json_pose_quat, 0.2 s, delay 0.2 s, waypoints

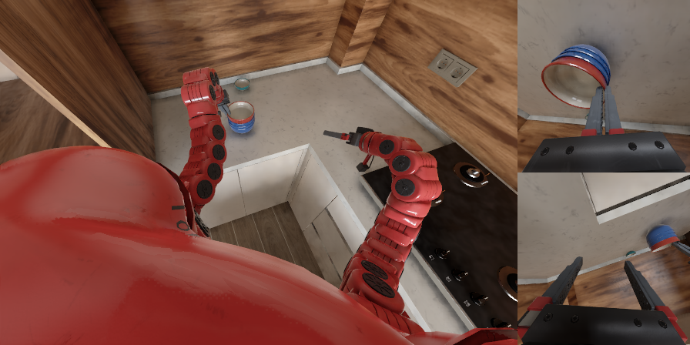R 700 -37 161, 54 60 -59, -48 79 36, 80. L 676 436 115, 42 5 -90, -56 80 -22, 3. Camera 146 30 683, 46 22 -86, 42 -91 0
{"right": {"position": [0.700, -0.037, 0.161], "rotation": [0.357, -0.165, 0.878, 0.275], "gripper": 0.080}, "left": {"position": [0.676, 0.436, 0.115], "rotation": [0.213, -0.312, 0.925, -0.046], "gripper": 0.003}}

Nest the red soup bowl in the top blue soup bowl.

{"left": {"position": [0.676, 0.436, 0.109], "rotation": [0.220, -0.311, 0.923, -0.049], "gripper": 0.033}}
